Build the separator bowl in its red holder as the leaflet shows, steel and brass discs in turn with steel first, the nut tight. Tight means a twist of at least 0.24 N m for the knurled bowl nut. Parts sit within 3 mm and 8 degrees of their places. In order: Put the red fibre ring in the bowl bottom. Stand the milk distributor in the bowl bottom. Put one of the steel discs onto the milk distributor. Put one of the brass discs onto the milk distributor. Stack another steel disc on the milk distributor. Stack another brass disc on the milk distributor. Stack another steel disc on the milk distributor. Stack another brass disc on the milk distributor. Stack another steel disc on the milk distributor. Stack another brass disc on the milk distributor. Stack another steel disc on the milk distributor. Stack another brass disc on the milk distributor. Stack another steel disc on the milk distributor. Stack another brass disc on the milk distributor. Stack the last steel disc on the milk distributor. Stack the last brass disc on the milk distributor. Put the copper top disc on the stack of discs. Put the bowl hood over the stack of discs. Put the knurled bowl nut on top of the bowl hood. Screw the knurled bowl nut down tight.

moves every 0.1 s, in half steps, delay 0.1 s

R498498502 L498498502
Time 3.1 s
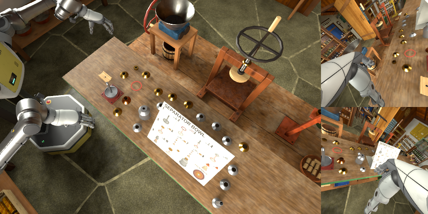C566 R403714326500600500599500510104t509490633i525612635m507613635r489613631e322693263 L411719472500600500401500490104t509510633i525388635m506387635r489387631e338706537

R506494503504500500500
R521490504510500501500
R543484508520500502500
R568480511528500503500
R575478510534500502500 L498500500
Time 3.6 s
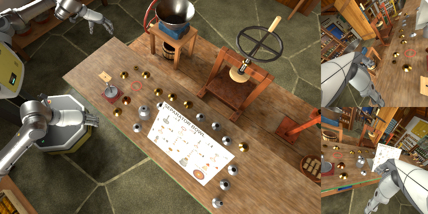C566 R410712327498599511599500510104t509490633i525612635m507613635r489613631e326695265 L411719472500600500401500490104t509510633i525388635m506387635r489387631e338706537

R571480509536500502500
R545472503536502502500
R512462499534502500500
R490460497528500501500
R482466498522500502500
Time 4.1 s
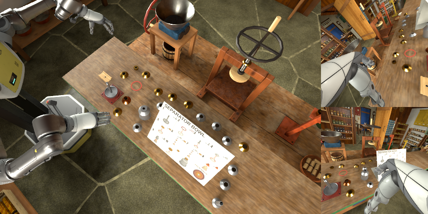C566 R423704329496590542599500510104t509490633i525612635m507613635r489613631e335703269 L411719472500600500401500490104t509510633i525388635m506387635r489387631e338706537

R488478501514500501500
R494490503
hold
hold
hold
hold
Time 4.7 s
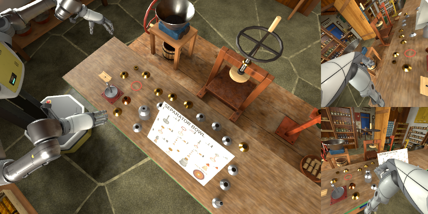C566 R421700329495587550599500510104t509490633i525612635m507613635r489613631e333704268 L411719472500600500401500490104t509510633i525388635m506387635r489387631e338706537

hold
R494496503
hold
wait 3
B500497501
B501493504
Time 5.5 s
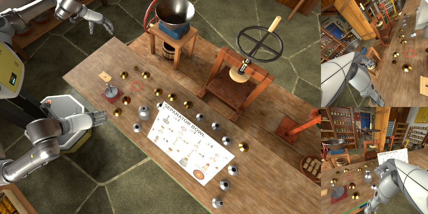C566 R420700329495587550599500510104t509490633i525612635m507613635r489613631e333704268 L411719472500600500401500490104t509510633i525388635m506387635r489387631e338706537

B502489507
B503484509
B504479511
B505475514
B506471516
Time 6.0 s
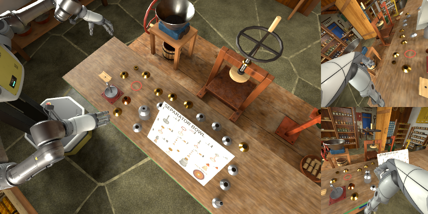C566 R424700328494587549599500513104t509490633i525612635m507613635r489613631e339704263 L411719470500600500401500487104t509510633i525388635m506387635r489387631e337706532

B507467519
B508463521
B509459523
B509455525
B510451527
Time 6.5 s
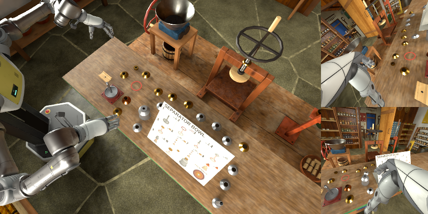C566 R436700322490587549598500520104t509490633i525612635m507613635r489613631e355704252 L412719463500600500402500480104t509510633i525388635m506387635r489387631e333706520

B511448529
B512445531
B513442533
B513439534
B514437535
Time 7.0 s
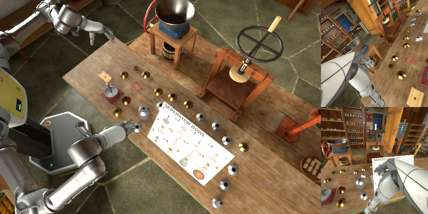C566 R454700315484587547595500531104t509490633i525612635m507613635r489613631e382704237 L414719453500600500405500469104t509510633i525388635m506387635r489387631e330706500

B514434537
B515432538
B515430539
B516430540
B516429540
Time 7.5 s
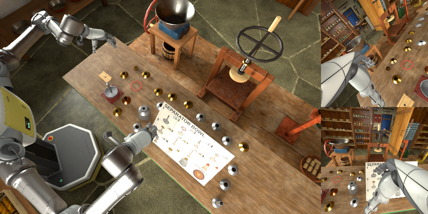C566 R478700309478587545590500544104t509490633i525612635m507613635r489613631e417704221 L419719440500600500410500456104t509510633i525388635m506387635r489387631e329706475

B517427541
B517426541
B517426542
B516426542
B516427541
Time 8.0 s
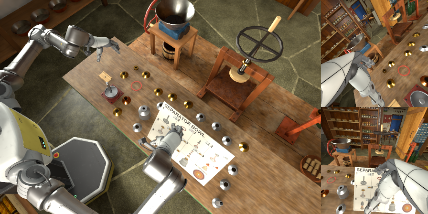C566 R505700307471587541582500557104t509490633i525612635m507613635r489613631e458704211 L427719427500600500418500443104t509510633i525388635m506387635r489387631e332706448

B516427541
B516428541
B516428540
B516430539
B516431539
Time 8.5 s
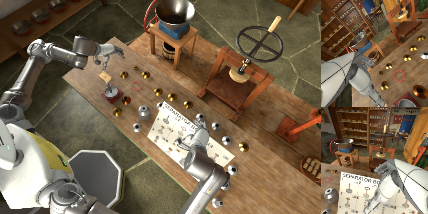C566 R531700309465587536572500569104t509490633i525612635m507613635r489613631e500704207 L436719415500600500428500431104t509510633i525388635m506387635r489387631e339706422

B515433538
B514435536
B513438535
B513440534
B513443532
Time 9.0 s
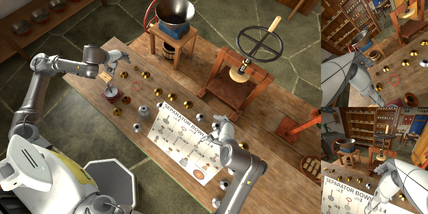C566 R555700314460587531562500579104t509490633i525612635m507613635r489613631e539704209 L446719406500600500438500421104t509510633i525388635m506387635r489387631e349706399

B512446530
B511450528
B510453527
B509457524
B508460522
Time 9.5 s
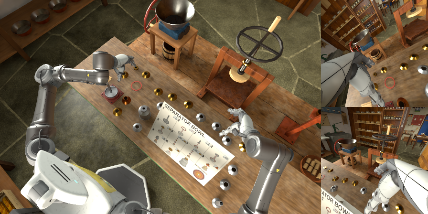C566 R574700321457587526552500585104t509490633i525612635m507613635r489613631e569704214 L454719400500600500448500415104t509510633i525388635m506387635r489387631e359706382

B507464520
B506468518
B505472516
B505477513
B504481511
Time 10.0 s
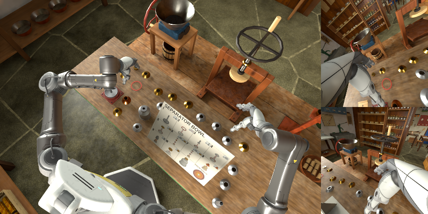C566 R585700326455587523546500589104t509490633i525612635m507613635r489613631e588704219 L460719396500600500454500411104t509510633i525388635m506387635r489387631e366706371

B503486508
B502490505
B501495502
hold
hold
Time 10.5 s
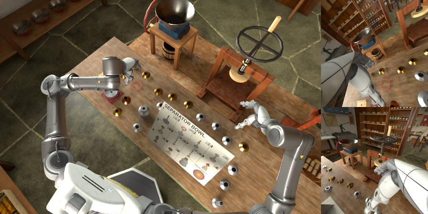C566 R589700328455587522544500590104t509490633i525612635m507613635r489613631e595704222 L463719395500600500456500410104t509510633i525388635m506387635r489387631e369706368

hold
Li499500500m500507500r500502500
Li496500500m499528494r499521500
Li493500500m499554474r499555485
Li493500500m500555451r500563458
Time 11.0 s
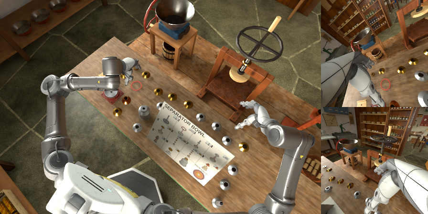C566 R589700328455587522544500590104t509490633i525612635m507613635r489613631e595704222 L463719395500600500456500410101t509510633i523387635m506398634r488393632e370706368

Lm501533458r501544444
Lm501510476r502515458
Lm501502492
Lm500501494r501500494
Lr500500498
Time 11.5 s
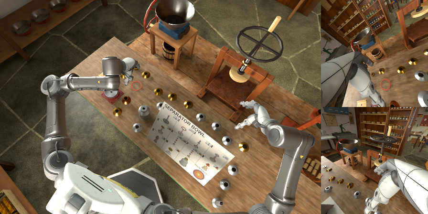C566 R589700328455587522544500590104t509490633i525612635m507613635r489613631e595704222 L463719395500600500456500410074t509510633i517388634m507452585r489457574e370706368

hold
R496496498
R492494501503502506500
R486490505507506511500
R483484508510508519500e502504496
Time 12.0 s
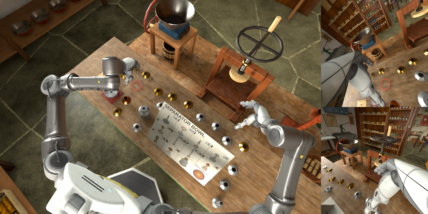C566 R589700328454586523544500590104t509490633i525612635m507613635r489613631e595704222 L463719395500600500456500410073t509510633i517388634m506453580r489457572e370706368

R477476510513510527500e499504492
R473470511516514535500e501508492
R469464511516516543500e499516490
R469454511518518552500e498516484
R471444509521520562500e498516480
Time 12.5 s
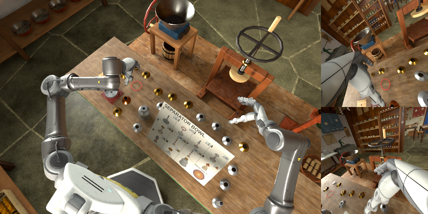C566 R582693332436567538554503584104t509490633i525612635m507613635r489613631e595706218 L463719395500600500456500410073t509510633i517388634m506453580r489457572e370706368

R475438507520522572500e498518476
R482430502519522583500e498516476
R494426499518522593500e498516476
R509422493517522601500e497512474
R527426485516520611500e494516466
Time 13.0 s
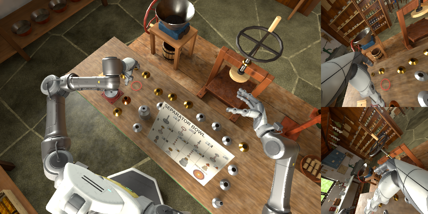C566 R577673335420505560558531575104t509490633i525612635m507613635r489613631e594708211 L463719395500600500456500410073t509510633i517388634m506453580r489457572e370706368

R546432481514520619500e495514470
R566444477513518627500e492514465
R583466471514516635500
R599492468515518641500
R609520465515518643500
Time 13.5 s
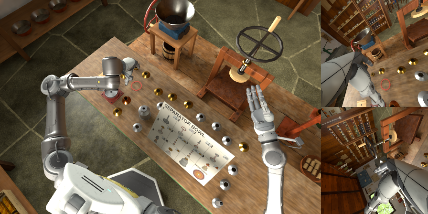C566 R594654330474430567512566574104t509490633i525612635m507613635r489613631e593711201 L463719395500600500456500410073t509510633i517388634m506453580r489457572e370706368

R607546461517520643500
R594564456519524641500
R571576452520528635500e493472469
R549588447523532628500e491462469 Le504502502
R530602441523540622500e491460473
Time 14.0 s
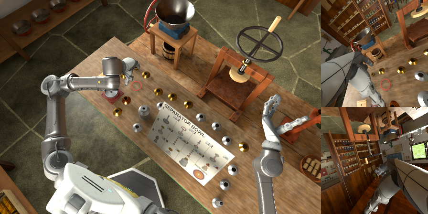C566 R625668319574456550458528586104t509490633i525612635m507613635r489613631e590709190 L463719395500600500456500410073t509510633i517388634m506453580r489457572e370706368

R515614434522548616500e492460479
R508624425524556612500e492466483
R528618419523558606500e495494486
R552598422520550596500e499528490
R557588428519540588500e500550496
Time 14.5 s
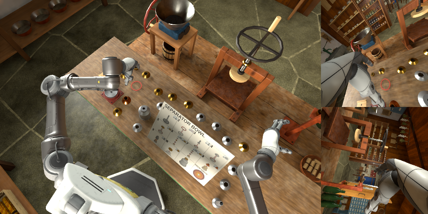C566 R633702299589545510500477597104t509490633i525612635m507613635r489613631e587703184 L462719395500600500456500410073t509510633i517388634m506453580r489457572e370706368

R542582435519532583500e495558492
R522576443518524579500e493554491
R505570449518520575500e493548495
R491562455517516571500e491548493
R482552462519512564500e489546493
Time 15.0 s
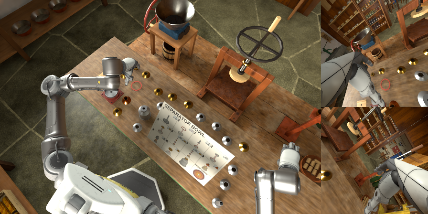C566 R641725284540592504542478588104t509490633i525612635m507613635r489613631e586718181 L463720395500600500456500410073t509510633i517388634m506453580r489457572e370706368

R476540466518508560500e489542495
R473530471518506554500
R473522477515504547500
R474514481514500539500
R476506482513500533500
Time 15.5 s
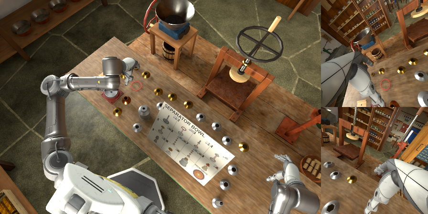C566 R632739275482596520559494581104t509490633i525612635m507613635r489613631e582730178 L463719395500600500456500410073t509510633i517388634m506453580r489457572e370706368

R480502484511500527500
R485502488508500519500
R489500493505500514500
R493498495
hold
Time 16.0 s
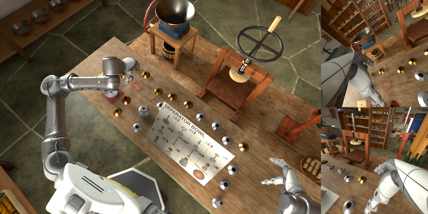C566 R627740272461587529559500581104t509490633i525612635m507613635r489613631e580735177 L463719395500600500456500410073t509510633i517388634m506453580r489457572e370706368

R496498498500498500500
hold
R498498500500500500500
hold
R498496498
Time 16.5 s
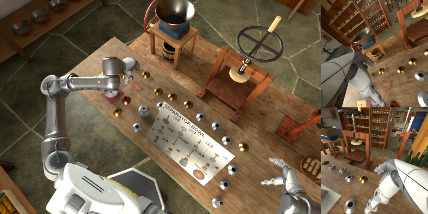C566 R627740272459587529559500581104t509490633i525612635m507613635r489613631e580735177 L463719395500600500456500410073t509510633i517388634m506453580r489457572e370706368

Ri499500500m500496500
Ri497500500m499475496r499483501
Ri494500500m499446477r499454491
Ri493500499m500444458r500434460
Rm501465454r501451443
Rm501487472r502479453
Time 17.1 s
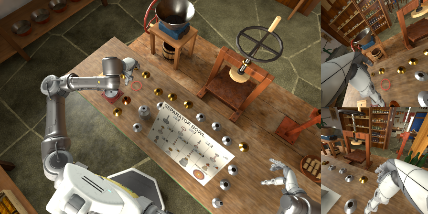C566 R627740272459587529559500581080t509490633i519612635m505560613r488564619e580735177 L463719395500600500456500410073t509510633i517388634m506453580r489457572e370706368

hold
Rm500499494r500501493
hold
hold
R486512499500496496500 L492506501500494496500
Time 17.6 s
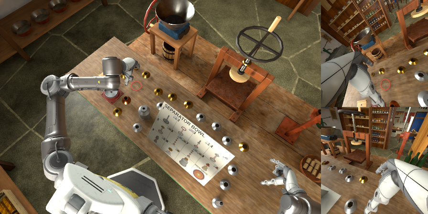C566 R627740272459587529559500581074t509490633i517612634m506547581r489544571e580735177 L463719395500600500456500410073t509510633i517388634m506453580r489457572e370706368

R474530499501490492500t500504501i499493502 L486516503499488492500
R461546494501480486500t501507501i499489502 L481536508497482486500
R451554491498474482500t502510500i500487501 L479554514496476482500t501496501i500507502
R448554485498470480500t501510500i500489500 L482570522496472480500t501493501i500510502
R450546481496468482500t501510500i500490497 L485580526498472480500t502490501i500512501
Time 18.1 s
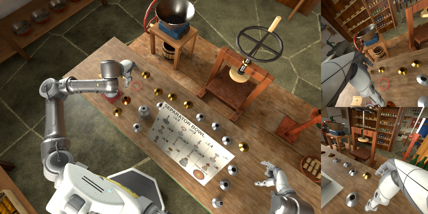C566 R620749271464590524547495588061t510497634i516601636m506547580r489544571e576742174 L460727397509600498468501405072t509509633i517389634m506453580r489457572e365712366

R453536475494468484500t502510497i500490493 L483588530498472480500t502490500i500510500
R455526473494468484500t502510493i500490490 L479588534498472480500t502491500i500502500
R457516470495466486500t502510490i500491491 L476586537498472478500t500498500i499503500
R458508468493466489500t502509491i500496495 L474582537498474478500t500497500
R460500468491466489500t501504495i500496498 L471576535498474478500t500493500i500508500m500500499r500500499
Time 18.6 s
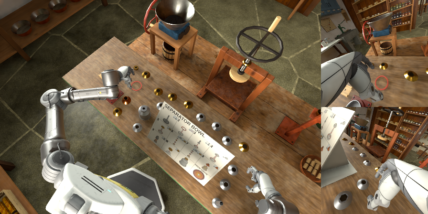C566 R608759264474596511518494598035t513514627i516584625m506547580r489544571e570746168 L456750406528596500495502400052t511495634i516402636m506453580r489457572e358731360

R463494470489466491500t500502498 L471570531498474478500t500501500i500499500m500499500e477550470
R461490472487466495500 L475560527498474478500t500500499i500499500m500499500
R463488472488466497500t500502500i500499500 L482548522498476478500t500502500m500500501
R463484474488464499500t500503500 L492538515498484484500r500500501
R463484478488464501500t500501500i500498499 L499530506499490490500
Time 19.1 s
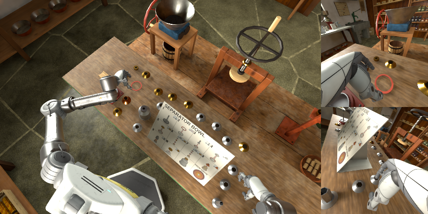C566 R598759255481598495486503599029t514519622i517580624m506547580r489544571e570741165 L451767415546589506518497402049t511494634i516404636m506452580r489457571e352744352

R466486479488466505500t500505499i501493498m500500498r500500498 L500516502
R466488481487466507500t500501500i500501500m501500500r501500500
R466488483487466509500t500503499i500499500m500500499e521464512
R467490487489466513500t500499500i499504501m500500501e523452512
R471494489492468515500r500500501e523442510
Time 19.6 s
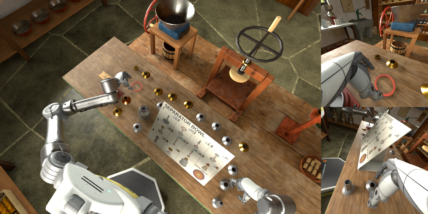C566 R589756249482596478455512589024t515522622i517578623m507547580r490544571e574733167 L451771416550587508522496403049t511494634i516404636m506453581r489457572e353748350

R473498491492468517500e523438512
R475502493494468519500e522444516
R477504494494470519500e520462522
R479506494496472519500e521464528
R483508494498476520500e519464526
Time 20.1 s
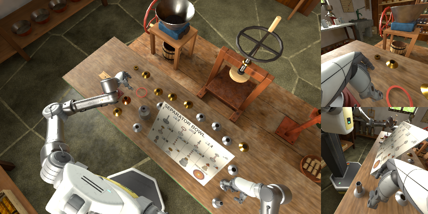C566 R582756246476590465429508570025t515522622i517580623m507547580r490544572e580720170 L451771416549587508522496403049t511494634i516404636m506453581r489457572e353748350

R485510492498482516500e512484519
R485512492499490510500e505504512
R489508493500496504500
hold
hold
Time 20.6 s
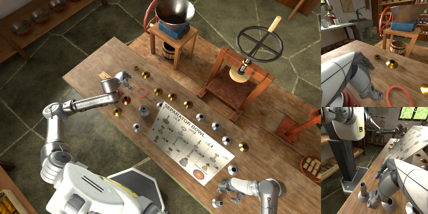C566 R579759244470587460419500559025t515522622i517580623m507547580r490544572e582716173 L451771416549587508522496403049t511494634i516404636m506453581r489457572e353748350

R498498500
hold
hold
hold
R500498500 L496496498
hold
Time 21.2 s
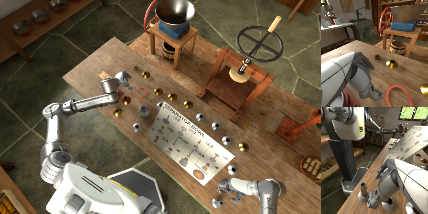C566 R579759245470587460419500559025t515522622i517580623m507547580r490544572e582716173 L451771416549587508522496403049t511494634i516404636m506453581r489457572e353748350

hold
hold
L507484485498496500500
L515474470496494500500
L526486457
L533504448
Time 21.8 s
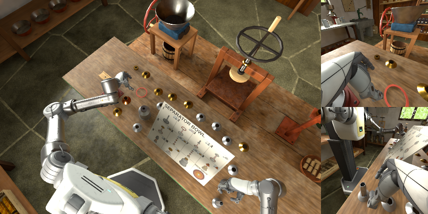C566 R579759245471587460419500559025t515522622i517580623m507547580r490544572e582716174 L453768413549587508524495403049t511494634i516404636m506453581r489457572e354748351

L535514454502502500500
L531514469504506500500e520514500
L518508482
hold
hold
